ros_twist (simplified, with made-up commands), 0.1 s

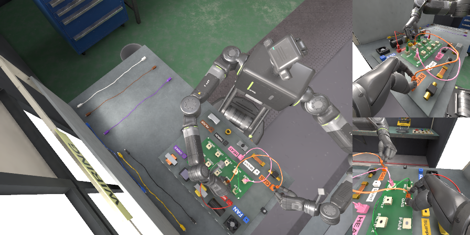R 567 90 81, -49 25 -84, 46 89 0, 2, tips 17 34 124, 17 57 126, 6 45 62, -10 43 55, -22 41 51. L 453 308 73, -39 -49 -78, -74 67 -5, 3, tips 15 -33 124, 16 -57 126, 6 -45 64, -10 -43 56, -22 -42 51. Base. Camera 738 -86 1169, -27 -19 -94, -56 83 -1

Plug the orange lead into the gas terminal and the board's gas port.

right_twist: {linear: {x: -0.001, y: 0.006, z: -0.016}, angular: {x: 0.06, y: 0.10, z: 0.02}}
right_gripper: {position: 0.000}
right_thumb: {thumb_x: 0.000, thumb_y: 0.000, thumb_z: 0.000}
right_index: {index_x: 0.000, index_y: 0.000, index_z: 0.000}
right_middle: {middle_x: 0.000, middle_y: 0.000, middle_z: 0.000}
right_ring: {ring_x: 0.000, ring_y: 0.000, ring_z: 0.000}
right_little: {little_x: 0.000, little_y: 0.000, little_z: 0.000}
left_twist: {linear: {x: 0.004, y: 0.003, z: -0.019}, angular: {x: 0.00, y: 0.07, z: 0.02}}
left_gripper: {position: 0.000}
left_thumb: {thumb_x: 0.000, thumb_y: 0.000, thumb_z: 0.000}
left_index: {index_x: 0.000, index_y: 0.000, index_z: 0.000}
left_middle: {middle_x: 0.000, middle_y: 0.000, middle_z: 0.000}
left_ring: {ring_x: 0.000, ring_y: 0.000, ring_z: 0.000}
left_little: {little_x: 0.000, little_y: 0.000, little_z: 0.000}
cmd_vel: {linear: {x: 0.000, y: 0.000}, angular: {z: 0.00}}
